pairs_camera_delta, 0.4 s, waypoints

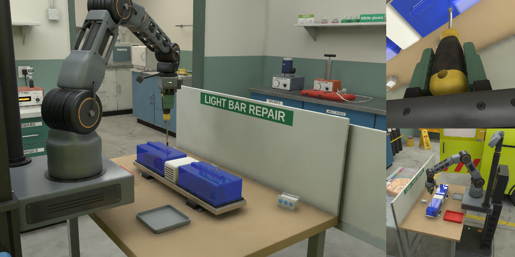R -95 -90 1395, -2 97 24, -22 -23 95, 33. Base. Camera 513, 2 -97 -23

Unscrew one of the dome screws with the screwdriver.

position x=+0 y=+1 z=+0 rotation rx=-0.7 ry=+52.9 rz=+12.9 grip=-16 | base forward=+1 left=+0 turn_left=-0.1
